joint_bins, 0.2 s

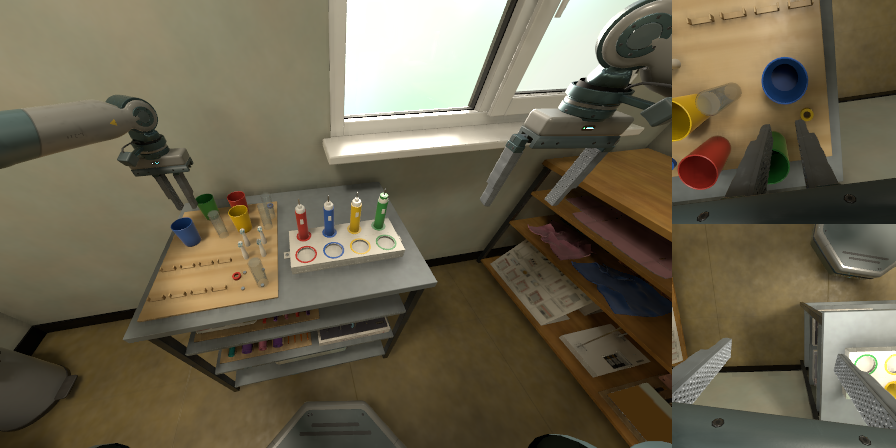R joints 110 65 -85 112 -73 108 -129, 498 -387 1039, 0 0 -100, 0 100 0, 128. L joints 107 52 -111 80 -78 84 -145, 671 444 891, 0 0 -100, -18 98 0, 29. Torso joints 595. Base. Camera 137 -1 1324, 71 -1 -70, -2 -100 0

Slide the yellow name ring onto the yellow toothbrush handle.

128 128 128 128 128 128 128 255 119 131 127 121 125 121 119 58 128 128 128 128
